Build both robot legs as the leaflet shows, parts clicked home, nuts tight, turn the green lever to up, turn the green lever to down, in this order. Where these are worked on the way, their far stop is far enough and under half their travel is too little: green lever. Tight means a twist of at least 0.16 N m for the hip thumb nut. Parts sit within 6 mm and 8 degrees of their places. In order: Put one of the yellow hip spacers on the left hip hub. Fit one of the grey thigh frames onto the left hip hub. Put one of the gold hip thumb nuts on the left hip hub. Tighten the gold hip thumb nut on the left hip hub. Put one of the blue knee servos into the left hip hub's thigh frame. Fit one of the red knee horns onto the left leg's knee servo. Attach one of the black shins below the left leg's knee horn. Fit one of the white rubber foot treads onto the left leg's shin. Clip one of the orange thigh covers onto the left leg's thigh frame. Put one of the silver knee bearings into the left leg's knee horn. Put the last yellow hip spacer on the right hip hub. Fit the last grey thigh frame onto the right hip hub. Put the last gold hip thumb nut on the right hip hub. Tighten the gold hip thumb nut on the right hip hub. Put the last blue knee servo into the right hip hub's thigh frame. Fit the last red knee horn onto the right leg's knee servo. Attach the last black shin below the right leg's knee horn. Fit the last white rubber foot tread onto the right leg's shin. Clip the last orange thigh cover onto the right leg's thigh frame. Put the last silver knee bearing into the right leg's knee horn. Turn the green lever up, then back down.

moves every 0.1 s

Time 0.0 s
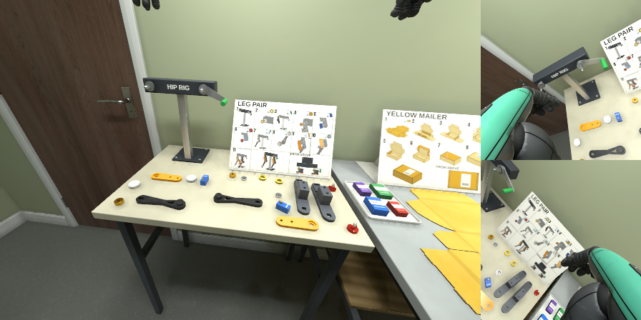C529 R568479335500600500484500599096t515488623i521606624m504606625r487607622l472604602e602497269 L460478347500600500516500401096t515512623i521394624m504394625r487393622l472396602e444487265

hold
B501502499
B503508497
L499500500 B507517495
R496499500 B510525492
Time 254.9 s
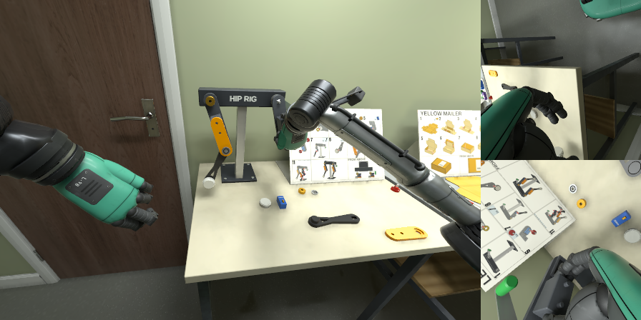C529 R536542382484505599530595500046t515516624i523576625m506576625r490543556l478542551e595552294 L450563319489570570419453534052t515487625i524420626m506420625r490460566l479461559e379525239

R499499504
R500499504 L500500500
R500499505
R499499506
R499499505
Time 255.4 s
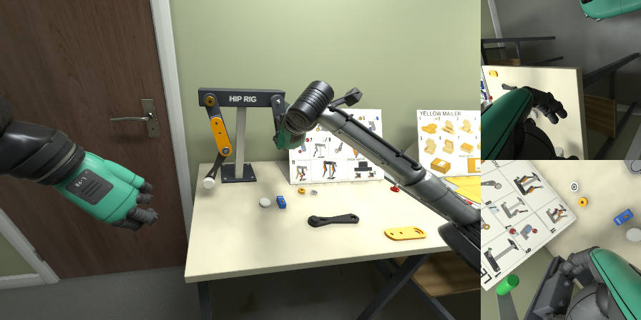C529 R535542383484504599530595501045t515517624i523577626m506577626r490543556l478542551e594552295 L450563320489570570419453534052t515487625i524420626m506420625r490460566l479461559e379525239

R500500500
hold
hold
hold
hold
hold
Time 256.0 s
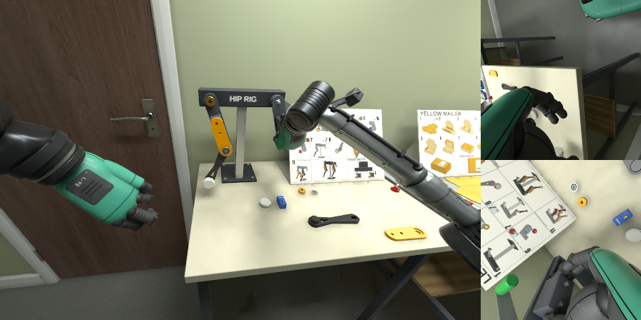C529 R535542383484504599530595501045t515517624i523577626m506577626r490543556l478542551e594552294 L450563319489570570419453534052t515487625i524420626m506420625r490460566l479461559e379525239

R500499504496501499500
R499498506493502499500
R499498508492503498500t503543484i498474493m499475490
R498499509492503498500
R498500509493502499500t504541486m499473490
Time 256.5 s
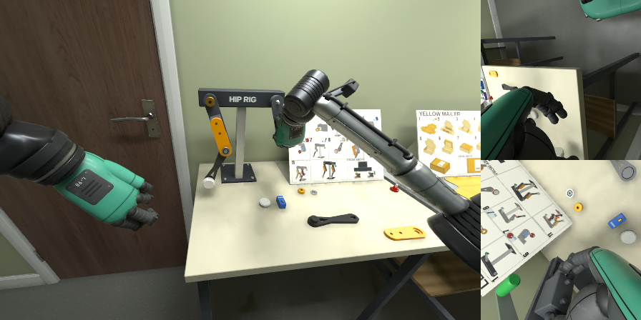C529 R535542384487513598531595492045t514519623i524579626m506579626r490543556l478542551e590550297 L450563320489570570419453534052t515487625i524420626m506419625r490460566l479461559e379525239

hold
Rt505541486i498473494m499474491
hold
Rt503532491i498480496m500480494
R499501506498501499500t501511498i499493499m500493498
R500501504t500499500i499500500m499500500
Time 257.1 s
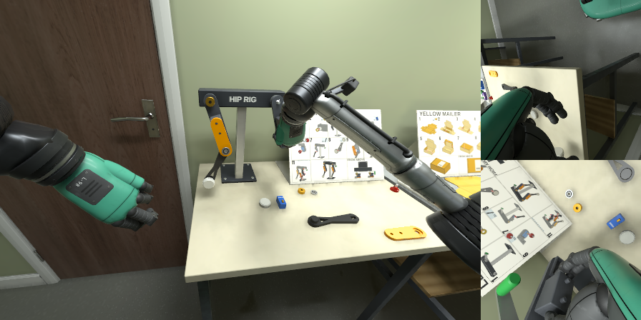C529 R535541384487513598532594491047t515519623i524581626m506581626r490543556l478542551e590550297 L450563320489570570419453534052t515487625i524420626m506420625r490460566l479461559e379525239

R500500502499500500500t500498500i500501500m499500500
R500499499t500498500i500501500m500501500
R500498495t500498500i500502500m500502500
R501498492499501501500t500494501i500505500m500505500r500499501l500499501
R504496484496501505500t500488501i500511499m500510499r500499502
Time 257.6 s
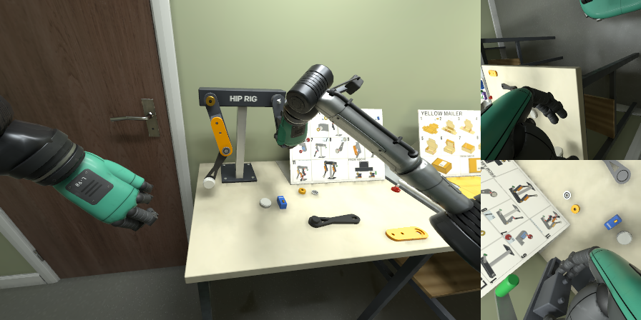C529 R536541381488515598530595489058t515513624i524585626m506585626r490542556l478541551e591549296 L450563319489570570419453534052t515487625i524420626m506419625r490460566l479461559e379525239

R506496477492502510500t500488501i500510499m500510499r500498506l501498505
R509500476486505519500t500493500i500505499m500505499r500499504l501499504
R511505479480508528500i500499500m500499500r500499507
R513509484477511531500l501499503
R514512489476513530500r500499503e509502494
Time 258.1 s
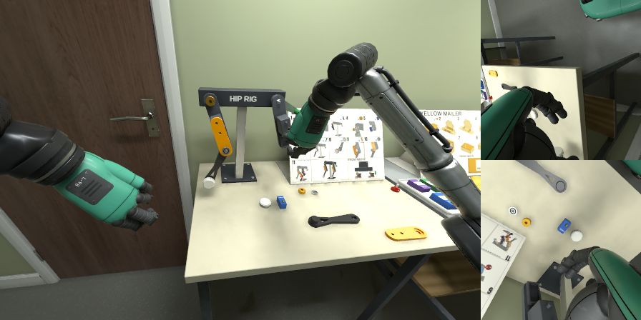C529 R541544369489540591485590458072t515504624i524591625m506591626r490540565l479539557e594552294 L450564319489570570419453534052t515487625i524420626m506420625r490460566l479461559e379525239

R513514492477516529500r500500502l500499502e510501494
R513515494477518528500l500500502
R513518497477520527500
R514519500478522525500
R513521501479524523500
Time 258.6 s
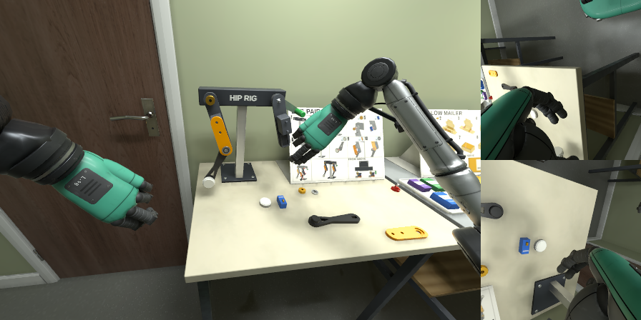C529 R549554367492570571430546446072t515504624i524591625m506590626r490540566l479539559e598556291 L450563319489570570419453534052t515487625i524420626m506420625r490460566l479461559e379525238

R513521503479526522500
R513522504479527520500
R512524506479528517500
R511525508480530515500
R511526509480531513500
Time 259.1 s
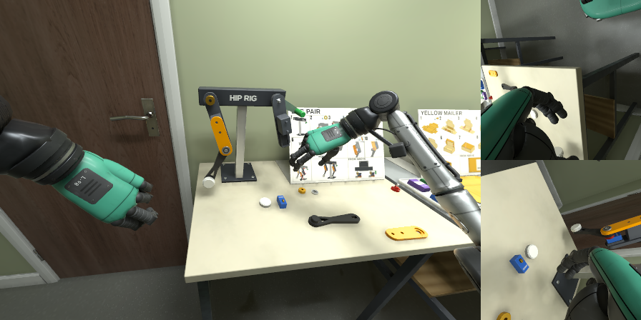C529 R555568369495591541401502485072t515504624i524591625m506590626r490540566l479539559e599563287 L450563319489570570419453534052t515487625i524420626m506419625r490460566l479461559e379525238

R511527511481532511500
R510528514481533508500
R508530516481534506500
R507531518482534504500
R505530520485529501500
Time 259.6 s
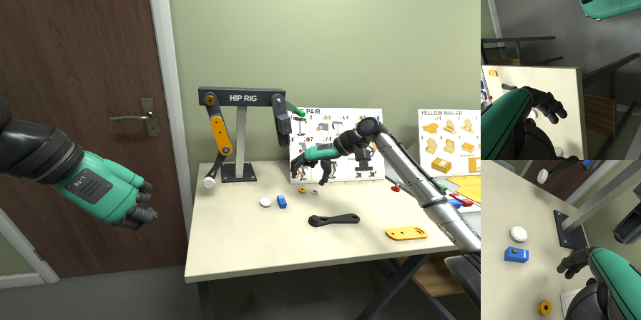C529 R560584376499600508412495547072t515504624i524591625m506590626r490540566l479539559e598567287 L450563319489570570419453534052t515487625i524420626m506419625r490460566l479461559e379525238

R503526520488523499500
R501519515494513499500
R499512510499504499500
R500506505
R500501502
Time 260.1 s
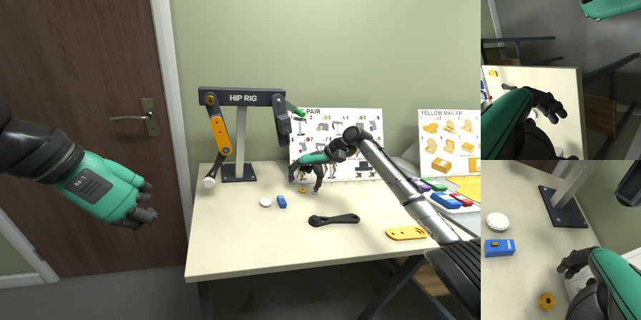C529 R561592382500600499421501561072t515504624i524591625m506590626r490540566l479539559e592566291 L450563319489570570419453534052t515487625i524420626m506419625r490460566l479461559e379525238

hold
hold
R500501500t500505500i500497500m500497499
R501503499t500510500i500491500m500492499
R501505499t500514500i500487500m500488500
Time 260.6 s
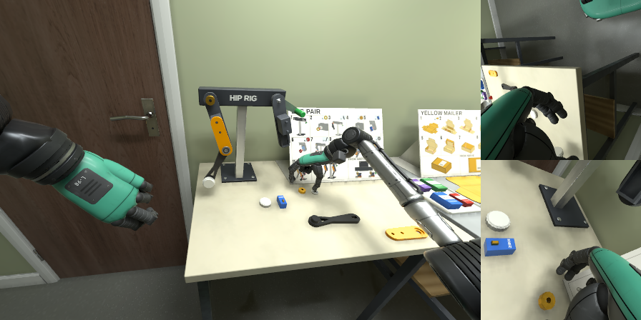C529 R561593382501600499421501561060t515510624i524585625m506585625r490540566l479539559e593567291 L450563319489570570419453534052t515487625i524420626m506419625r490460566l479461559e379525238

R501506500t500506500i500488500m500489500
R501507500501500500500t500504500i500495500m500495500
R501507500t500503500i500497500m500497500
R501506500t501504500i500498500r500500499
R500506499t502518497i499490498m500491498r500500497l500501498
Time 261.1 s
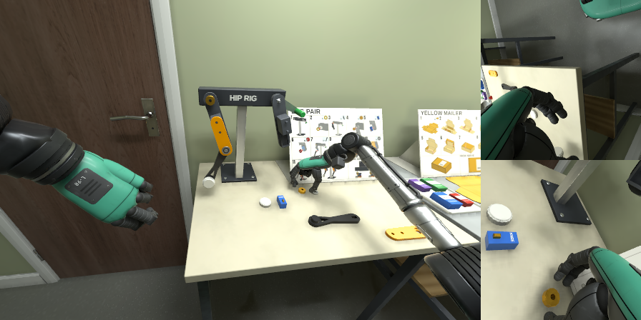C529 R561597382500600500421500561042t515519624i524575625m506576625r490540566l479539559e593568290 L450563319489570570419453534052t515487625i524420626m506419625r490460566l479461559e379525238

R500505499t500502500i500499500m500499500r499500500l500501500
R500504500t500497501r500500501l500500501
Ri501505501
hold
Rt500498500i500501500
hold
R500500500
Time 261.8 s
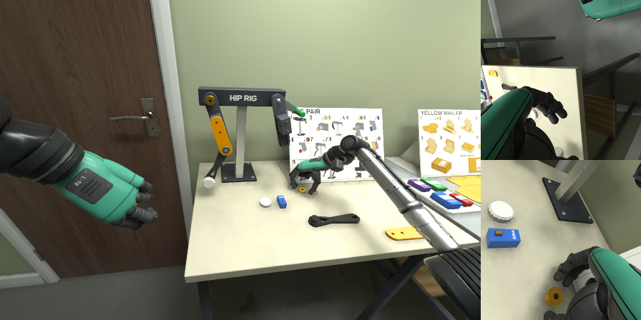C529 R561599382500600500421500561042t515519624i524575625m506575625r490540566l479539560e593569289 L450563319489570570419453534052t515487625i524420626m506419625r490460566l479461559e379525238

R500502500
R500504500
R500505499
R500505499
R500500500
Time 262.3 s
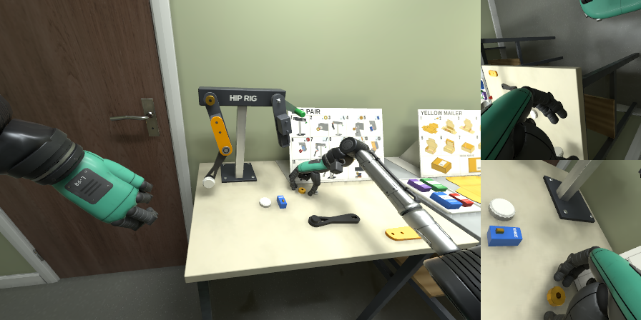C529 R561600382500600501421500561042t515518624i524575625m506575625r490540566l479539560e593570289 L450563319489570570419453534052t515487625i524420626m506419625r490460566l479461559e379525239

hold
R500500500
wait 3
Rt500501500
R501500500t500505500i500495500m500496500
hold
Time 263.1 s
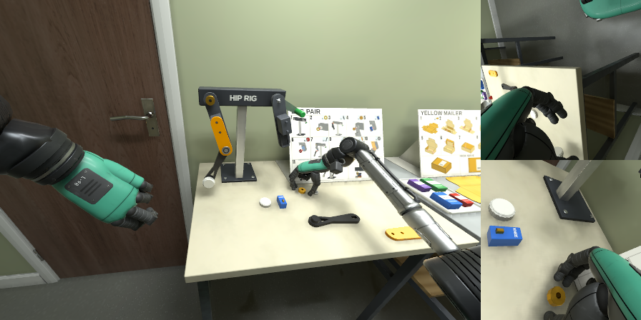C529 R561600382501600500421500561041t515519624i524574625m506574625r490540566l479539560e593570289 L450563319489570570419453534052t515487625i524420626m506420625r490460566l479461559e379525239

Rt500505500i500495500m500496500
Rt500504500i500495500m500496500
R500501500t500504500i500495500m500496500
Rt500504500i500495500m500496500
Rt500505500i500495500m500496500
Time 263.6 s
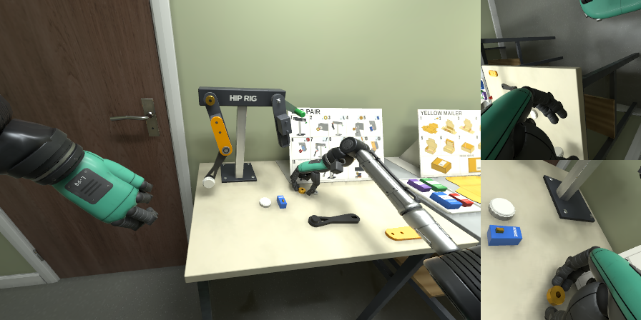C529 R561600382501600500421500561028t515524625i524566625m506567625r490540566l479539560e593570289 L450563319489570570419453534052t515487625i524420626m506419625r490460566l479461559e379525239

Rt500505500i500495500m500496500
Rt500505500i500495500m500496500
R500501500t500503500i500499500m500496500
Rt500501499m501496500
R500501500m501495500
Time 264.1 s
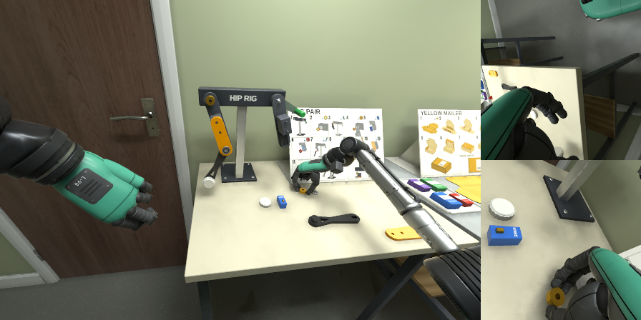C529 R561600382501600500421500561021t515526625i524563626m506562625r490540566l479539560e593570289 L450563319489570570419453534052t515487625i524420626m506419625r490460566l479461559e379525239

Rt500507498i499496499m500499499
R500500500t501515497i499493498m499497498r500500497l500500498
Rt502522494i498490497m499494496l501500497
Rm500492496r500500497
Ri498489497r500500497l501501497
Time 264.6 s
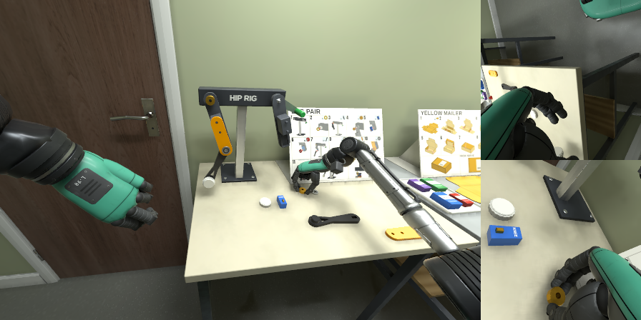C529 R561600382500600500421500561018t515529624i524562626m506561624r490540563l479539557e593570289 L450563319489570570419453534052t515487625i524420626m506420625r490460566l479461559e379525239

Rm500492497
Rr500500497l500500498
Rr500500497l500500498
hold
R499496498501499500500r500501497l500501498
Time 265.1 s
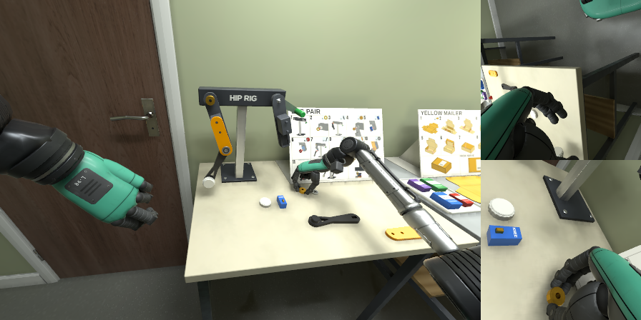C529 R561600382500600500420500561018t515529624i524562626m506561625r491540559l479540553e593570289 L450563319489570570419453534052t515487625i524420626m506420625r490460566l479461559e379525238

R498491496504497501500
R496481492510492501500
R492470486518485501500r499501499l500501499
R489461481524481499500
R486456478526479497500
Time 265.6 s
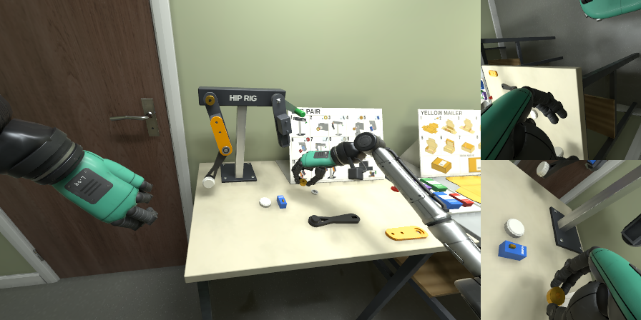C529 R557585376497595530409486538018t515529624i524562626m506561625r490542557l478541552e600572282 L450563319489570570419453534052t515487625i524420626m506419625r490460566l479461559e379525238

R484454477527479496500r500501499l500501499
R483453478527479494500
R483453479528481491500
R482453481528482490500
R481454483528483488500
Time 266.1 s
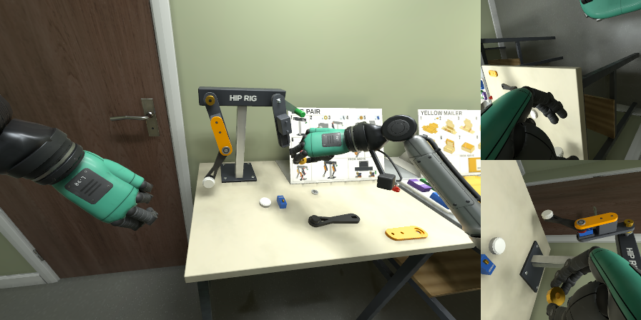C529 R547559366491569572400492495018t515529624i524562626m506561625r490543556l478542551e608572275 L450563319489570570419453534052t515487625i524420626m506419625r490460566l479461559e379525239

R482455486528485487500
R482456489529488485500
R481457493529490484500
R481460500529491483500
R481464508529493483500
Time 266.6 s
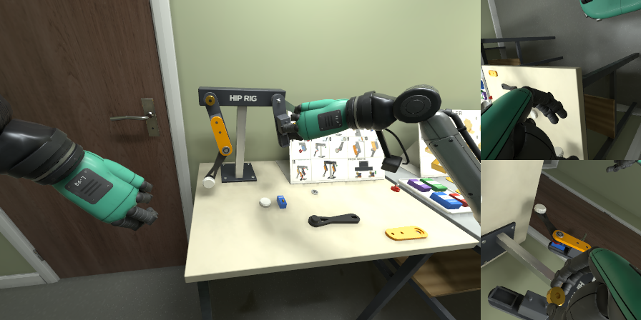C529 R537534365488524596407530480018t515529624i524562626m506561625r490543556l478542551e608567278 L450563319489570570419453534052t515487625i524420626m506419625r490460566l479461559e379525239

R483471516526496484500
R486479525521498487500
R491487525513499492500
R495495519
R498499511501500500500
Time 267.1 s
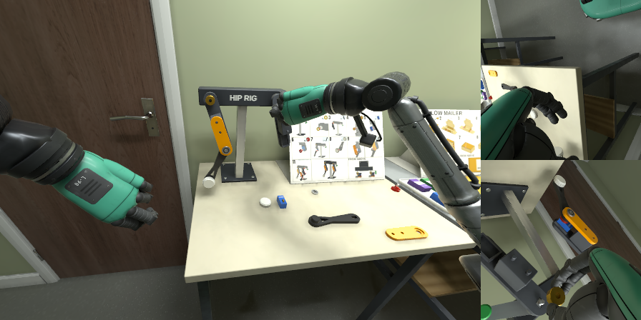C529 R531526376487500599414549488018t515529624i524562626m506561625r490543556l478542551e601564286 L450563319489570570419453534052t515487625i524420626m506419625r490460566l479461559e379525238

hold
hold
hold
hold
R500498508500499500500
R500498515500498500500
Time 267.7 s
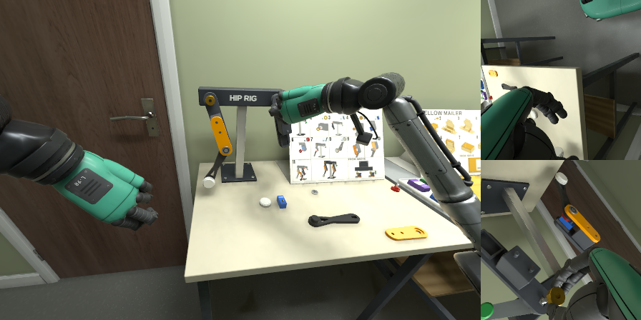C529 R531525379486500599414549487018t515529624i524562626m506561625r490543556l478542551e600564287 L450563319489570570419453534052t515487625i524420626m506419625r490460566l479461559e379525239

R498498514
R498500510
hold
R500500501
hold
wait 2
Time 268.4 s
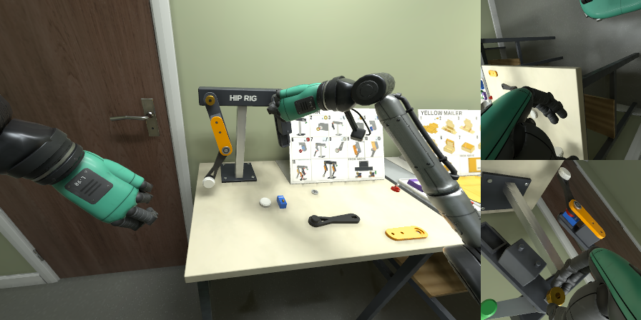C529 R531525382485500599414549487018t515529624i524562626m506561625r490543556l478542551e597563289 L450563319489570570419453534052t515487625i524420626m506419625r490460566l479461559e379525238

R500499500
R500499501499500500500
R499499503
R499499504
R500499505
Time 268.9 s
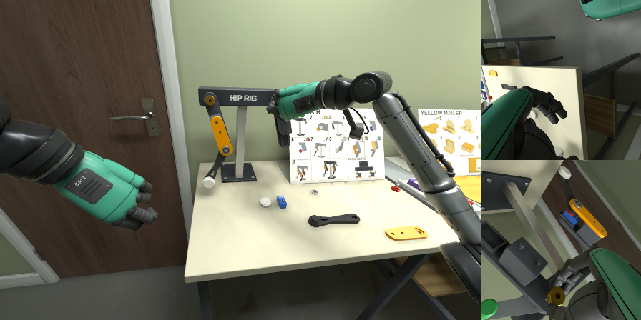C529 R530525384485501599414549486018t515529624i524562626m506561625r490543556l478542551e596563290 L450563319489570570419453534052t515487625i524420626m506420625r490460566l479461559e379525238

R500499505
R499499505t501518495
R499499505
R500500500
R501500499
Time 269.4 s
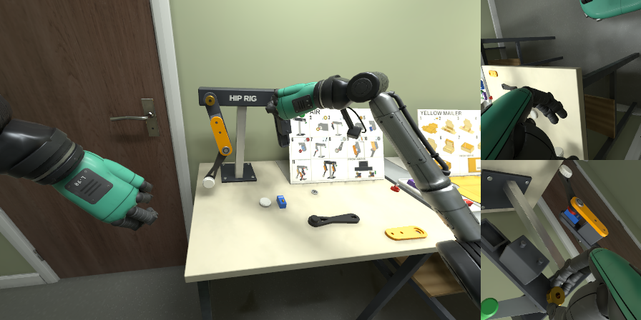C529 R530525385485501599414549486018t515529624i524562626m506561625r490543556l478542551e595563291 L450563319489570570419453534052t515487625i524420626m506419625r490460566l479461559e379525239

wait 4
Rt501514496i499491497m499493497
Rt500505499i500496499m500497499
Rt500499500i500501500m500501500
Rt500499500
Rt500498500i499502500m500502500
Rt500498500i499502500m500502500
Rt500495500i499506500m500505500r500500501l500500501
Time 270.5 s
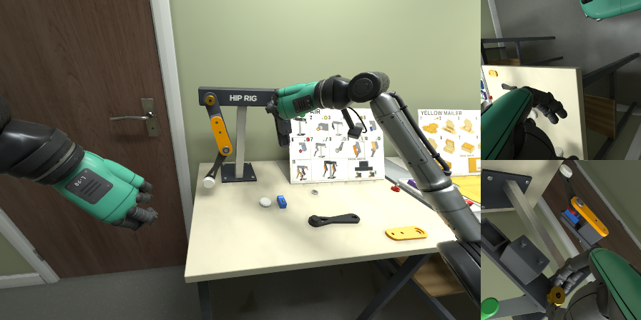C529 R530525385485501599414549486023t515527625i524565626m506564625r490543556l478542551e595563290 L450563319489570570419453534052t515487625i524420626m506419625r490460566l479461559e379525238

Ri500508499m500508500r500500503l501498503
Rt500497500i500505499m500506500r500499503l501498506
Rm500503500r500498506l500499503
Rr500499504l501498503
Rr500500504l501498503
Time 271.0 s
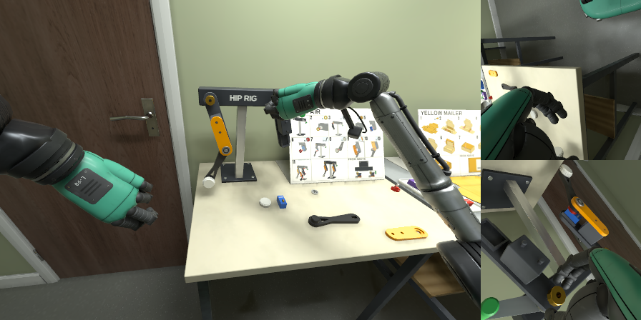C529 R530525385485501599414549486034t515522625i524571625m506571625r490541562l478540556e595563290 L450563319489570570419453534052t515487625i524420626m506419625r490460566l479461559e379525238

R501500500r500500502
R512502502r500500502
R523505503r500500502l500500501
R518498502r500500502l500501501
R508488501m500494499r500499501
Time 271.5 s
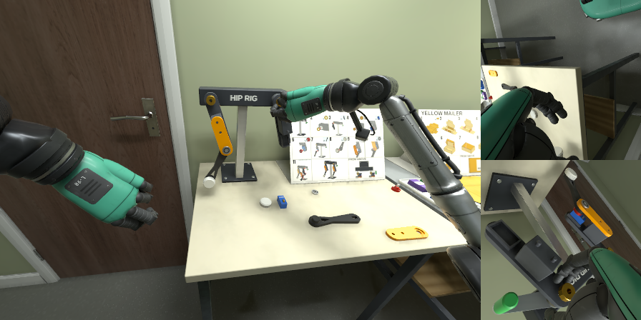C529 R536526386484501599414549486039t515522625i524571625m506580627r490541565l479539559e598563289 L450563319489570570419453534052t515487625i524420626m506420625r490460566l479461559e380525239

R500483500m500488498
R496481500m499484497
R494479499i499497500m499482497
R491481498i498492500m500482496
R481496496i497486499
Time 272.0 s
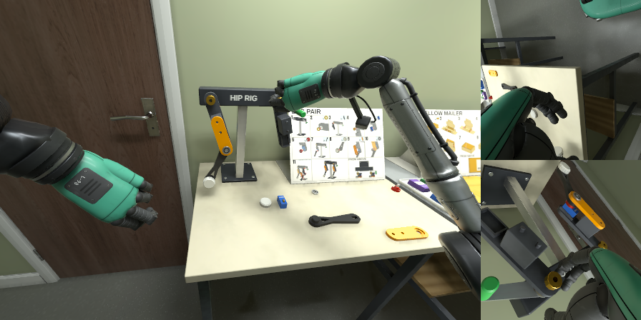C529 R532519385484502599414549486036t515522625i525580626m506566624r490540566l479539559e595559292 L450563319489570570419453534052t515487625i524420626m506419625r490460566l479461559e380525238

R471512495i498485498m500503500
R477519497i499494499m500507502
R492518499i500501500m500507502
R503515500t500501500i501504501
R508516501
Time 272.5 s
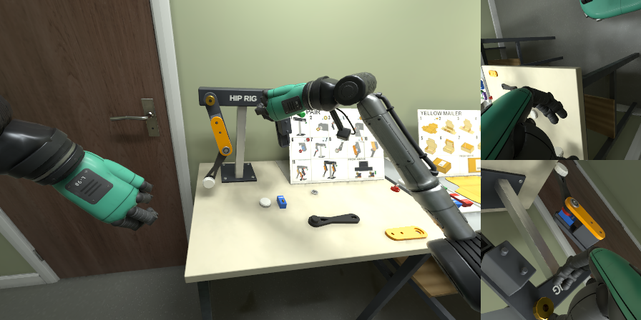C529 R524526384485500599414549487037t508518624i523569625m506570625r490540566l479539559e593563292 L450563319489570570419453534052t515487625i524420626m506419625r490460566l479461559e380525239

R511517502t508506500
R515517503t514507500
R525507505t518511500
R531491506499500500500t516516499
R523479503t502504500
